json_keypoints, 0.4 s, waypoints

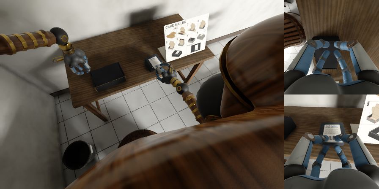R 554 -444 878, 95 0 -31, -22 -71 -67, 36, tips 0 -28 179, 27 0 179, 0 28 179, -28 0 179. L 752 95 968, 0 0 -100, 75 66 0, 29, tips 0 25 179, 24 0 178, 0 -24 179, -24 0 178. Base. Camera 89 -30 1682, 37 -20 -91, -47 -88 0
{"right": {"points": [439.8, -444.3, 914.8, 559.9, -423.9, 896.5, 547.7, -463.6, 858.6], "thumb": [0.0, -28.0, 178.7], "index": [27.5, -0.3, 178.7], "middle": [0.3, 27.8, 178.8], "ring": [-27.5, -0.1, 178.9]}, "left": {"points": [752.5, 95.0, 1088.0, 771.1, 110.8, 968.0, 733.9, 78.3, 968.1], "thumb": [0.0, 24.5, 178.8], "index": [24.0, 0.4, 178.3], "middle": [0.0, -24.5, 178.9], "ring": [-24.3, 0.2, 178.5]}, "base": [0.0, 0.0, 0.000]}

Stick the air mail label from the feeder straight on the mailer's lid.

{"right": {"points": [451.2, -444.0, 914.6, 571.4, -423.7, 896.4, 559.1, -463.6, 858.3], "index": [27.8, -0.3, 178.9], "middle": [0.3, 28.1, 179.0], "ring": [-27.4, -0.1, 179.2]}, "left": {"points": [752.3, 94.9, 1088.2, 770.9, 110.7, 968.2, 733.6, 78.1, 968.3], "thumb": [0.0, 24.3, 178.9], "index": [24.3, 0.4, 178.5], "middle": [0.0, -24.5, 178.4], "ring": [-25.1, 0.2, 178.6]}, "base": [-0.1, 0.0, 0.000]}
